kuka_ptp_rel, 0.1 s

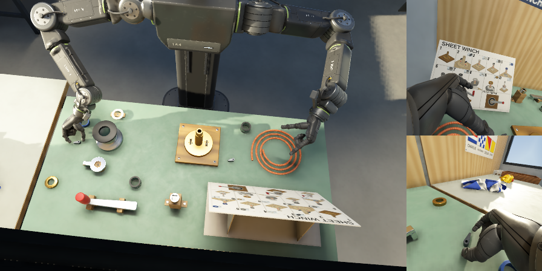R joints 26 82 -62 119 12 -66 151, 448 -435 796, 51 13 -85, 24 -97 0, 24, tips 13 14 105, 13 65 105, 5 36 62, -9 34 56, -18 33 50. L joints 122 107 -127 117 -66 32 -152, 447 352 981, 21 -79 -57, -97 -26 0, 60, tips 13 11 103, 13 -88 104, 5 -37 62, -8 -33 56, -18 -33 50. Torso joints 675. Camera 840 64 1819, -41 0 -91, -9 100 4

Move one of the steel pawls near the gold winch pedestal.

R: GRIP(24.6)
L: GRIP(60.3)
